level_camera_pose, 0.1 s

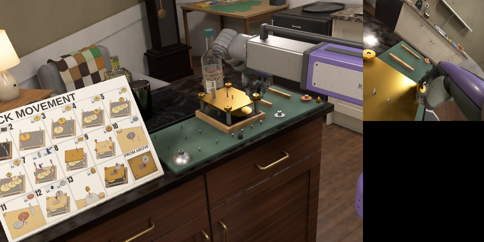R 186 497 1122, -1 100 0, 88 0 47, 17, tips 15 32 121, 24 64 123, 7 63 123, -8 28 65, -17 30 57. Base. Camera 599, -5 45 89, 99 12 0
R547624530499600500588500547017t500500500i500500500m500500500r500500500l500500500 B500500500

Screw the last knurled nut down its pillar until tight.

R546624531500600500595500531002t502514495i499491498m499490495r500501498l500501500
